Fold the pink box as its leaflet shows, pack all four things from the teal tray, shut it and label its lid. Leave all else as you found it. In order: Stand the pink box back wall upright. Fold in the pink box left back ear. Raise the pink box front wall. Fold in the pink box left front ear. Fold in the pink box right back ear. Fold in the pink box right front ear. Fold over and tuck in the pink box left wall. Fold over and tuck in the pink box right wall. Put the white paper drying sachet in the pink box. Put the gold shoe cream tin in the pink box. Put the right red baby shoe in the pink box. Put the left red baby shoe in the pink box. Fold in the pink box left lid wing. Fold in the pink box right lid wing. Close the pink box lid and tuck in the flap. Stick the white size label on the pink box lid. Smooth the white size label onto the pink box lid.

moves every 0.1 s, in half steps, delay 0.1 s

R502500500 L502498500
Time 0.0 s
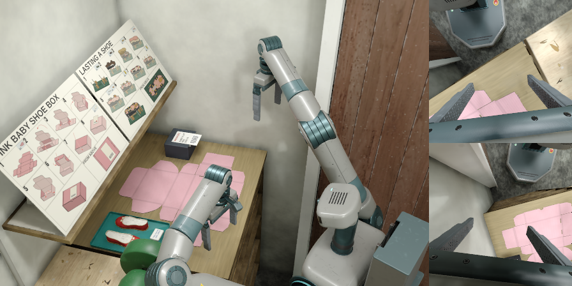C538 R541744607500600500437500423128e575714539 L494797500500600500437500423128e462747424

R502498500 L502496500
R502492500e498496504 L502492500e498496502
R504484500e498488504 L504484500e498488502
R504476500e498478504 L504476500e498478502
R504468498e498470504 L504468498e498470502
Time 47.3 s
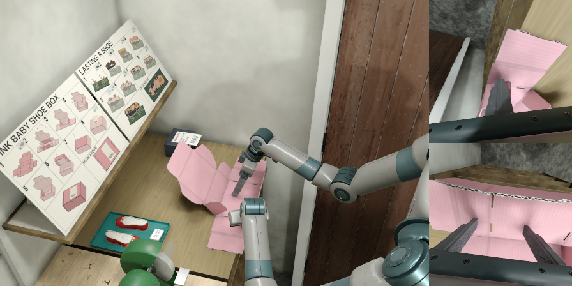C538 R512814579468594510471500404110e604766527 L514810525493586551401500487000e528766406

L488498559488542499500
L504500564490542499500
L524506564492540502500
L541510559492540502500
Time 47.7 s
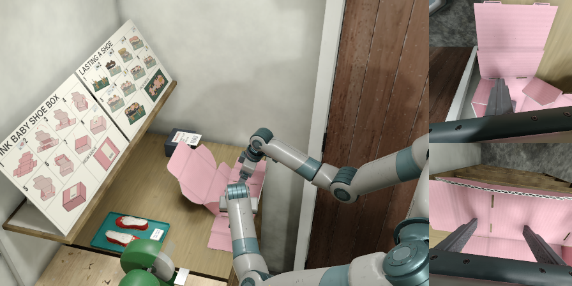C538 R512814579468594510471500404110e604766527 L512810534506589545401500512000e522756419

L557514549492538504500
L560514540494534502500
L547510525496524502500
hold
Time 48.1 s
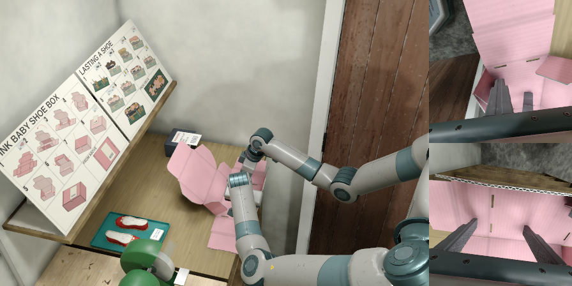C538 R512814579468594510471500404110e604766527 L521812542514591539406500534000e525750431

hold
hold
hold
hold
hold
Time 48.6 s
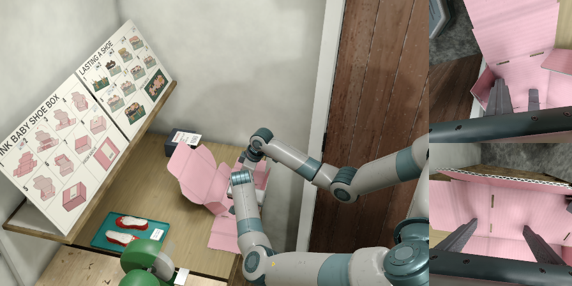C538 R512814579468594510471500404110e604766527 L523812543515591538407500537000e526750434

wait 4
L496500500500498500500
L473494486502486498500
L448490471506470498500
L435486450508458498500
L442488438510454499500
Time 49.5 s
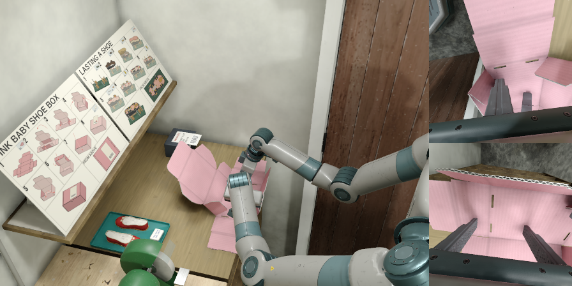C538 R512814579468594510471500404110e604766527 L518811540511591541404500527000e524751430

L464492432510454499500e488542403
L490494433512456499500
L530494438510460499500
L565494444510466499500
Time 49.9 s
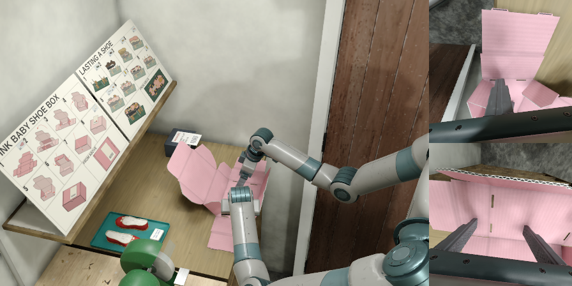C538 R512814579468594510471500404110e604766527 L513809529500588548400499501000e522758415

L589500459508468500500
L594508472508466500500
L593514487506464500500
L586516503506464500500
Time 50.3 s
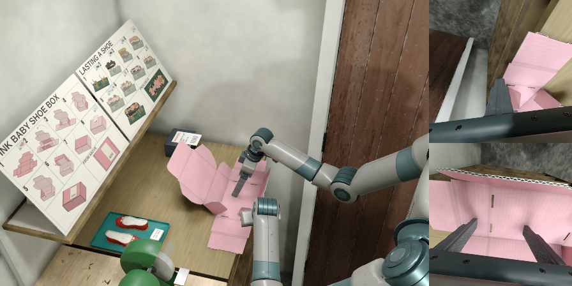C538 R512814579468594510471500404110e604766527 L526809522490585552402500481000e530768405

L562508538504472502500
L532494570
L494476570
L471462548
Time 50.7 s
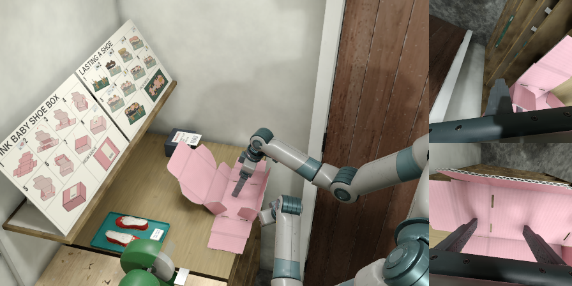C538 R512814579468594510471500404110e604766527 L536810528481584552406500466000e542774410

L469442516
L478426495500500498500
L487422485498488498500
L487428485498474498500
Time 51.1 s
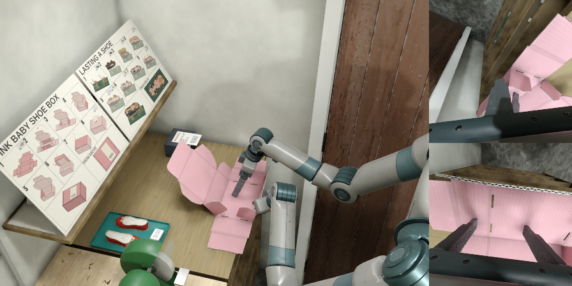C538 R512814579468594510471500404110e604766527 L532800531481584551406500466000e539770416

L478450495496462496500
L466470502496456496500
L455484509494452496500e513484551
L451490511494450496500e513480553
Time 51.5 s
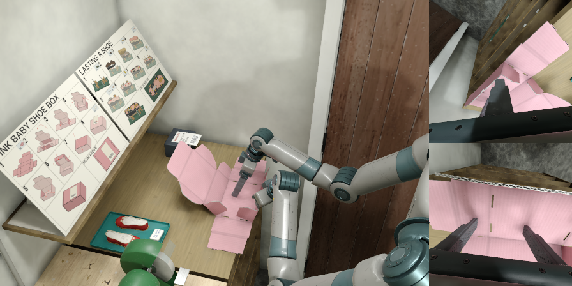C538 R512814579468594510471500404110e604766527 L528792530473585545415501447000e540769422

L451490511496450496500
L453490509496452496500
L453490509496452496500
L453490511494452496500
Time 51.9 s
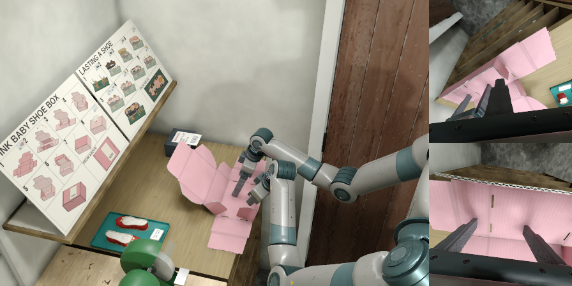C538 R512814579468594510471500404110e604766527 L520790532464587534434502425000e542765430

L453490511494450496500
L453490511496450496500
L451490509496450496500
L455492509496454496500
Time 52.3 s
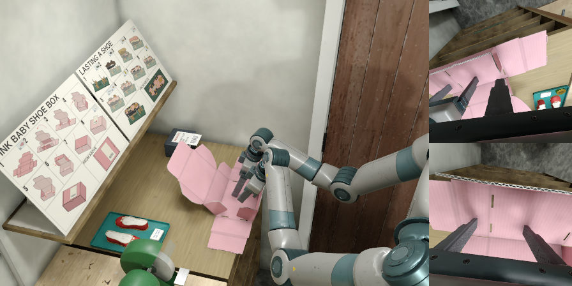C538 R512814579468594510471500404110e604766527 L512789534459589520458501409000e545760440

L468494506496468498500
hold
L494500500500494500500
L498500500
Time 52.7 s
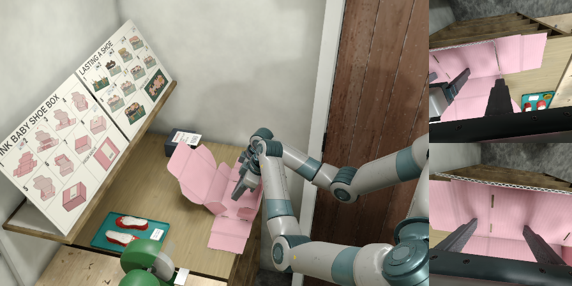C538 R512814579468594510471500404110e604766527 L507788535458590511475500403000e546754448

hold
hold
L470510504497508490534
L443522509493514480500
L429538512493516478500
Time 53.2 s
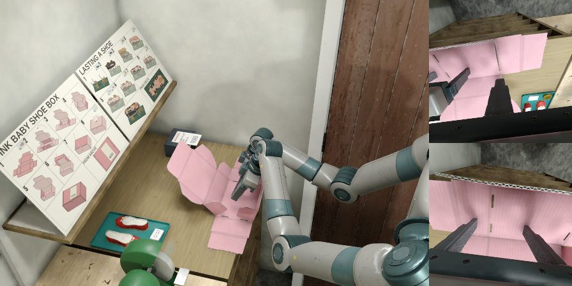C538 R512814579468594510471500404110e604766527 L506788535459590511474500403006e546754448

L439554512495512484500
L457566509498508492500
L469566508
L484548505
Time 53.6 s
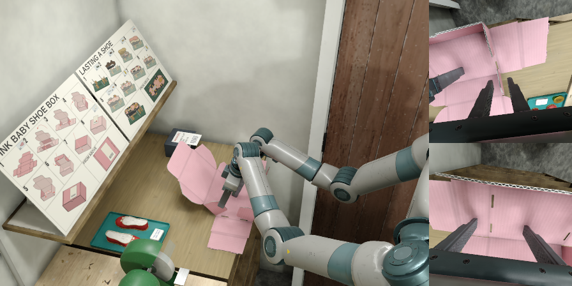C538 R512814579468594510471500404110e604766527 L496796537469595510467499406034e541748450

L492526504
hold
hold
hold
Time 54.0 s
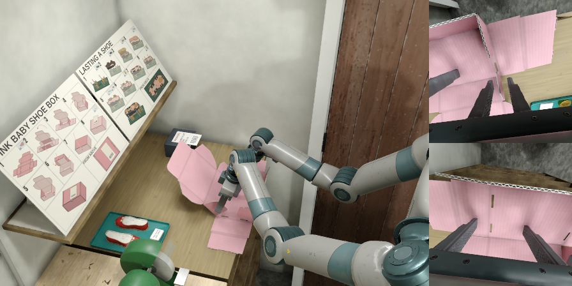C538 R512814579468594510471500404110e604766527 L494802537470595511466500406034e541748450

L498500500500500500466
hold
hold
hold
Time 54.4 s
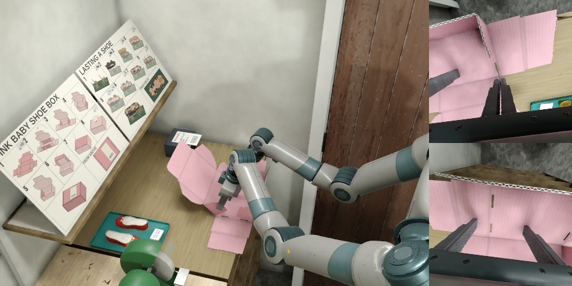C538 R512814579468594510471500404110e604766527 L494802537470595511467500406003e541748450

hold
hold
L500500500
L510504499498504504500
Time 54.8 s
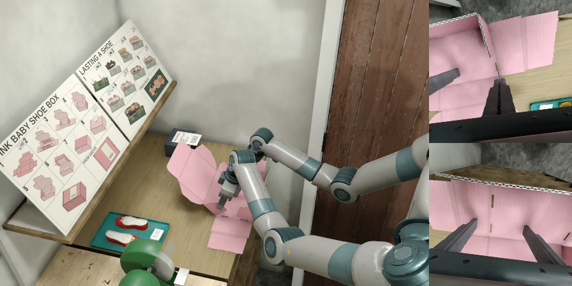C538 R512814579468594510471500404110e604766527 L494802537470595512468501405003e541748450

L520510495500504508500
L528516494499504512500
L535522492499504510500e515530481
L535528492500504508500
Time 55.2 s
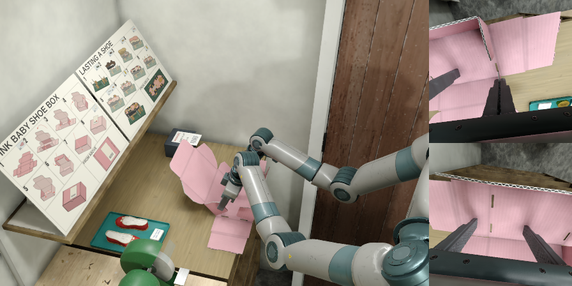C538 R512814579468594510471500404110e604766527 L495802537465593513468502405003e543752448

L531530492498504506500
L524526495
L514520497496504500500
hold
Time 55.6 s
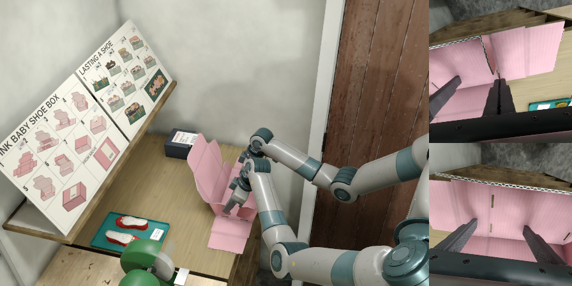C538 R512814579468594510471500404110e604766527 L499805536459590515468501405003e545757444

hold
L506512500
hold
L500502502500500500500
hold
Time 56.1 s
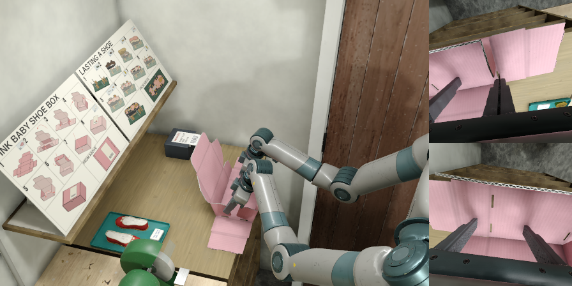C538 R512814579468594510471500404110e604766527 L500806536458589515468501405002e546758444

hold
hold
L500500500500500500500
hold
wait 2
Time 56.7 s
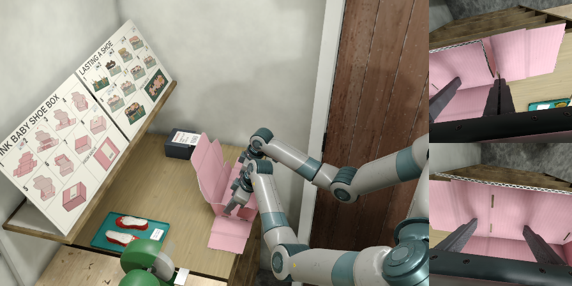C538 R512814579468594510471500404110e604766527 L500806536457589515468501405002e546758443

L500500502500500500530
hold
hold
hold
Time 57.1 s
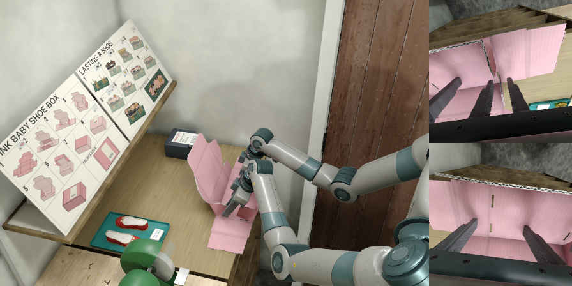C538 R512814579468594510471500404110e604766527 L500805536457589516469502405032e546758443

L500502500498502502500
L504506500499500512500
L506506502504498526500
L506504502510494539500
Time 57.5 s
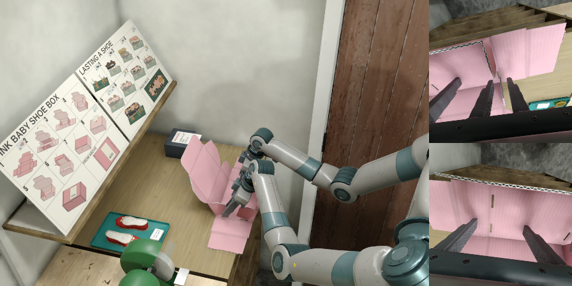C538 R512814579468594510471500404110e604766527 L500806536454588515468500405032e546758443

L504498504513492545500
L504496504515490547500
L502494504513492545500
L502494502510494531500
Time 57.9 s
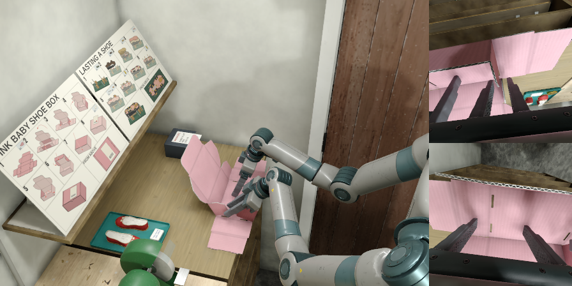C538 R512814579468594510471500404110e604766527 L501806536433572518473500404032e551764440

hold
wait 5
L498502500
hold
hold
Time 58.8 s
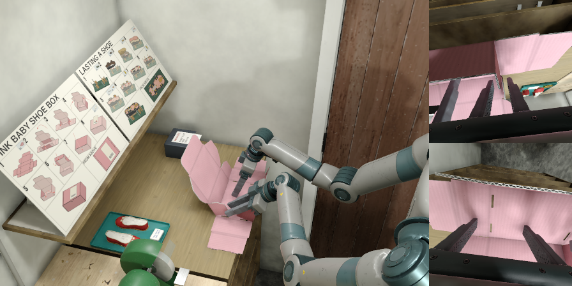C538 R512814579468594510471500404110e604766527 L501805536426564519475500403032e554766439

L498502498
hold
hold
L498500500500500500468
hold
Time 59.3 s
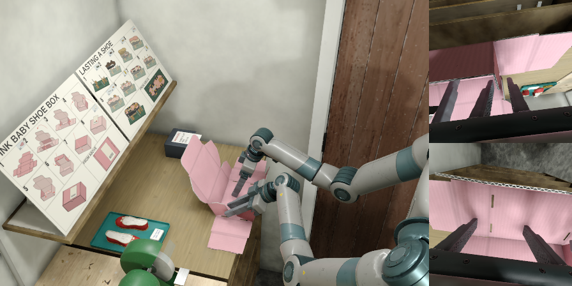C538 R512814579468594510471500404110e604766527 L501805536426564519475500403032e554766439

hold
hold
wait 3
L500508502498500496500
L500518502497500490500
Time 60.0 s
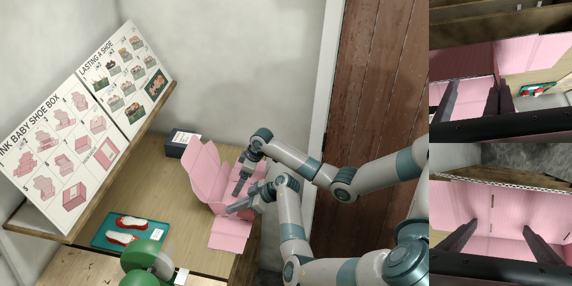C538 R512814579468594510471500404110e604766527 L501805536426564519475500403002e554766439

L500530500495500484500
L498540498493500478500
L496548496493500476500
L494556494493500476500
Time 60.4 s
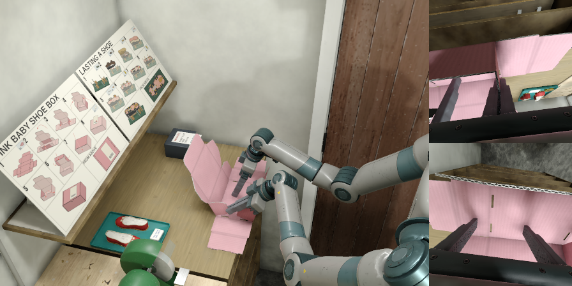C538 R512814579467594510471500404110e603766527 L501806536431570518475500403003e554765440

L492560494493500478500
L492560496493500478500
R506508498 L492552496495500482500
R510472507
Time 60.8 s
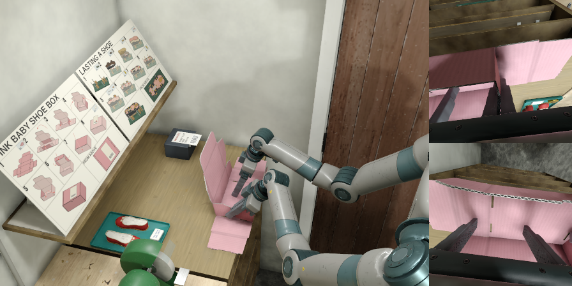C538 R512814579467594510471500404110e603766527 L501812536441579515475500403003e553763442

R521438521500502498500
R534410540504506502500
R540410542508514504500
R538428536514522509500
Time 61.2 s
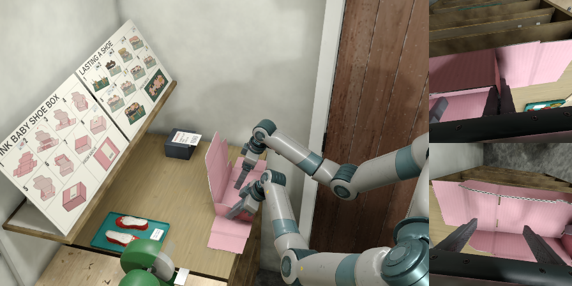C538 R515804583468594511470501405110e604766530 L501813536442580515475500403003e552763442

R527444526517530511500
R519456517519534511500
R515460513519534511500
R513464511519534511500
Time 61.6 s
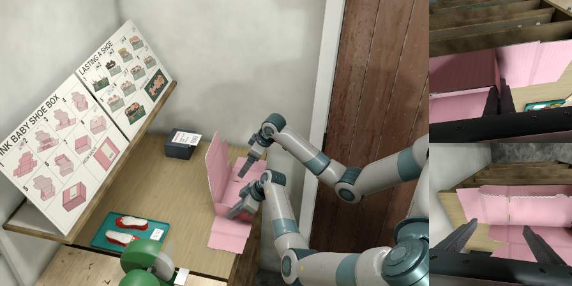C538 R520795588465590526454507412110e608768529 L501813536442580515475500403003e552763442

R510470509517528509500
R506482504
hold
hold
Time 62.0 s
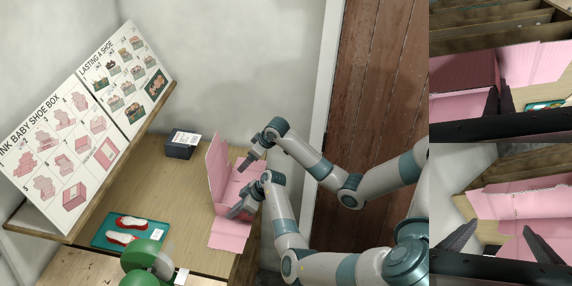C538 R522790589466586539441512420110e610771524 L501813536443580515475500403003e552763442

hold
hold
hold
R498504498
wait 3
